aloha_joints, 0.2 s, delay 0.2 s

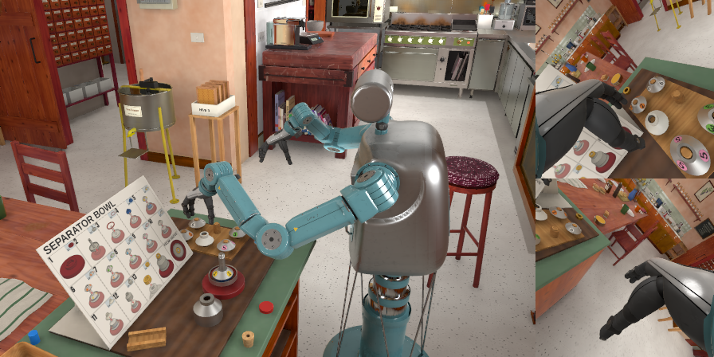R joints 63 43 -35 128 47 -109 52, 486 -219 1011, 0 0 -100, 100 0 0, 96, tips 15 -12 123, 21 106 124, 4 106 125. L joints 65 23 -35 85 38 -85 16, 639 171 951, 0 0 -100, -96 29 0, 73, tips 15 -3 125, 22 -91 126, 4 -91 126. Torso joints 262. Base. Camera 54 1303 1697, 26 -86 -44, -96 -29 -1
[1.140, 0.394, -0.609, 1.491, 0.667, -1.489, 0.277, 0.76, 0.015, -0.003, 0.125, 0.022, -0.091, 0.126, 0.004, -0.091, 0.126, 1.092, 0.750, -0.604, 2.235, 0.825, -1.897, 0.907, 1.00, 0.015, -0.012, 0.123, 0.021, 0.106, 0.124, 0.004, 0.106, 0.125, 0.262, 0.000, 0.000, 0.000]

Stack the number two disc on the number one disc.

[1.282, 0.173, -0.676, 1.068, 0.426, -1.373, 0.476, 0.76, 0.015, -0.003, 0.125, 0.022, -0.091, 0.126, 0.004, -0.092, 0.126, 1.091, 0.751, -0.603, 2.234, 0.826, -1.896, 0.907, 1.00, 0.015, -0.012, 0.123, 0.021, 0.106, 0.124, 0.004, 0.106, 0.125, 0.262, 0.000, 0.000, 0.000]
